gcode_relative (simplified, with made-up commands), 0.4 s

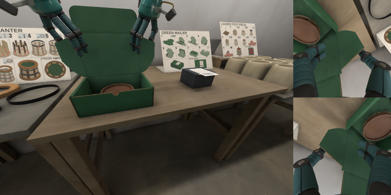R 616 -127 972, 37 13 -92, -65 74 -15, 79, tips 0 -49 146, 12 47 147, -12 47 147. L 617 127 971, 37 -14 -92, 66 74 16, 79, tips 0 48 146, 12 -47 147, -12 -48 147. Base. Head -15 31. Camera 190 -23 994, 83 -22 -52, -26 -97 0

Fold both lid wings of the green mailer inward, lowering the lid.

T1 G91 G1 X3.4 Y-1.7 Z5.1 A4.8 B2.0 C-11.9 S71.3
T1 M100 (thumb) 0.0 4.9 0.0
T1 M100 (index) 0.0 -5.4 0.0
T1 M100 (middle) 0.0 -5.1 0.0
T2 G91 G1 X2.0 Y-0.6 Z5.2 A-5.1 B2.5 C12.4 S70.5
T2 M100 (thumb) 0.0 -4.9 0.0
T2 M100 (index) 0.0 5.7 0.0
T2 M100 (middle) 0.0 5.4 0.0
